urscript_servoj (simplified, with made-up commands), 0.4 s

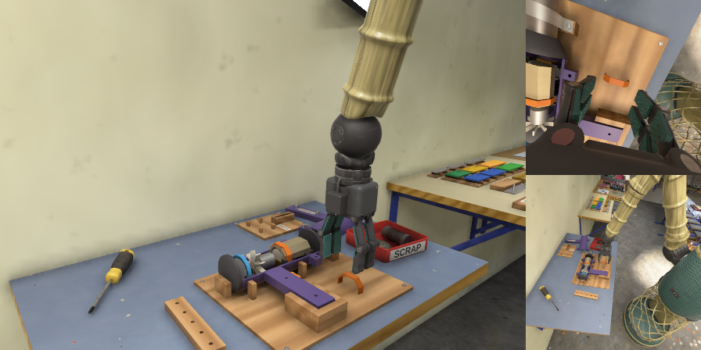R joints 154 12 -29 133 9 -18 78, 469 -465 76, 1 0 -100, -88 47 -1, 66. Torso joints 592. Base. Camera 344 240 411, 38 -89 -25, -92 -39 1
servoj([2.6874, 0.2108, -0.5112, 2.3260, 0.1611, -0.3155, 1.3577])
rq_move(105)
set_torso([0.592])
set_base([0.000, 0.000, 0.0000])

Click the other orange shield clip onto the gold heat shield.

servoj([2.6433, 0.2416, -0.4963, 2.3271, 0.1632, -0.2614, 1.3458])
set_base([0.000, 0.000, -0.0001])
